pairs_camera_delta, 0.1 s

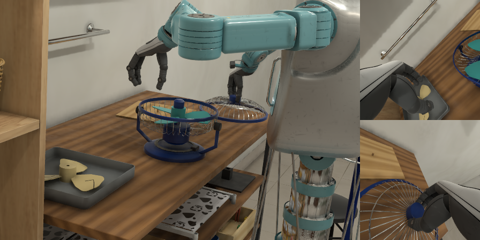R 207 -89 2269, -9 95 28, -29 -30 91, 35, tips 15 19 124, 21 69 125, 3 68 125. L -87 -102 1643, -9 96 28, 88 21 -43, 52, tips 16 -13 124, 21 -80 125, 4 -81 125. Base. Camera 642, 9 -96 -28

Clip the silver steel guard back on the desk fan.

R: position x=+3 y=-50 z=-16 rotation rx=+0.0 ry=-0.5 rz=-0.1 grip=-15 thumb thumb_x=+3 thumb_y=+31 thumb_z=-9 index index_x=-1 index_y=-20 index_z=-6 middle middle_x=+1 middle_y=-11 middle_z=-4 | L: position x=+0 y=+0 z=+0 rotation rx=+0.0 ry=-0.1 rz=-0.2 grip=+1 thumb thumb_x=+0 thumb_y=+0 thumb_z=+0 index index_x=-1 index_y=+0 index_z=+0 middle middle_x=+0 middle_y=+0 middle_z=+0
